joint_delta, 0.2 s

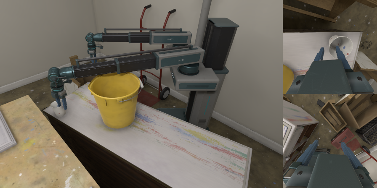R joints 0 148 194 0 -90 0, 793 -170 76, 0 0 -100, 0 -100 0, 80. L joints 17 218 215 5 -85 46, 873 407 78, 11 -5 -99, 89 -44 13, 40. Torso joints 566. Camera 379 1218 794, 0 -80 -61, -100 0 0

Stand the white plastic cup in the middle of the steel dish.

L501501501500500498460
